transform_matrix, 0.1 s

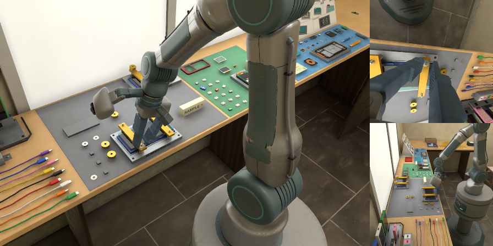R 409 -60 67, 14 23 -96, 51 82 27, 19. Base. Camera 22 474 760, 30 -67 -68, -88 -47 6
matrix: -0.851 0.507 0.138 0.409 0.525 0.819 0.230 -0.060 0.003 0.268 -0.963 0.067; gripper: 0.019
base: 0.000 0.000 0.000

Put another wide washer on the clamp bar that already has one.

matrix: -0.832 0.536 0.142 0.434 0.555 0.804 0.214 -0.052 0.000 0.257 -0.967 0.074; gripper: 0.026
